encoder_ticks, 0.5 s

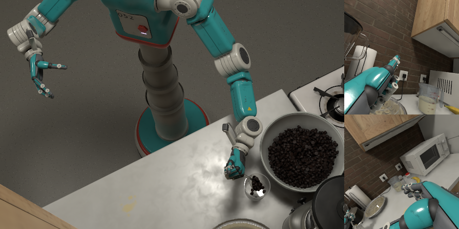R joints 26 41 0 127 -104 59 -99, 343 -91 1226, 8 99 -14, 99 -10 -11, 63, tips 10 -8 81, 14 69 82, 3 70 83, -8 70 80, -19 69 68. L joints 15 39 12 66 -36 30 134, 427 350 1094, 79 -60 -14, -58 -66 -48, 0, tips 41 -64 52, 15 -29 38, 4 -30 37, -8 -28 31, -19 -29 31. Torso joints 490. Camera 714 423 2162, -36 -20 -91, -32 94 -9
2343,2509,2045,3498,863,2718,923,63,10,-8,81,14,69,82,3,70,83,-8,70,80,-19,69,68,2216,2492,2184,2798,1639,2392,3572,0,41,-64,52,15,-29,38,4,-30,37,-8,-28,31,-19,-29,31,490

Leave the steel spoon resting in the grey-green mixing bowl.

2343,2509,2045,3498,863,2718,923,63,10,-8,81,14,69,82,3,70,83,-8,70,80,-19,69,68,2255,2521,2216,2706,1729,2430,3716,0,42,-64,52,15,-31,36,4,-32,35,-8,-29,31,-19,-29,31,490
